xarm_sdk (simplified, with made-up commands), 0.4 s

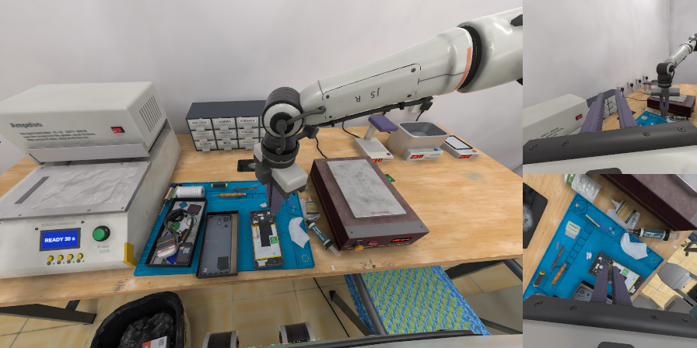R 407 -62 93, 1 1 -100, -91 -41 -1, 9. L 377 345 355, 73 -68 1, -68 -73 0, 24. Base. Head -5 46. Camera 150 -7 479, 70 -6 -72, -9 -100 0
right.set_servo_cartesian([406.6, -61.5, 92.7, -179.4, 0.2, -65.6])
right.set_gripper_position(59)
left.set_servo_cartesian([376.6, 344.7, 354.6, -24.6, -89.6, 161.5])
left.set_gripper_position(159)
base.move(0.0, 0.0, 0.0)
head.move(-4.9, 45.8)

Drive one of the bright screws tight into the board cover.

right.set_servo_cartesian([406.1, -61.5, 90.7, -180.0, 0.0, -68.7])
right.set_gripper_position(0)
left.set_servo_cartesian([376.9, 344.6, 354.4, -24.0, -89.7, 160.9])
